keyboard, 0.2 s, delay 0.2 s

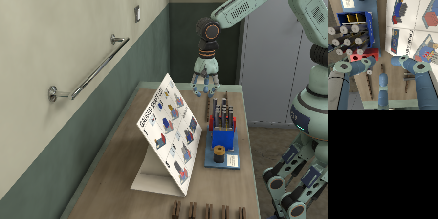R 148 528 1117, -1 100 1, -74 -1 67, 34, tips 0 -25 147, 22 12 146, -22 13 146. Base. Camera 750, -1 47 88, 100 3 0

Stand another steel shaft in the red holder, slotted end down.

> a15 f9 w27 q14 x1
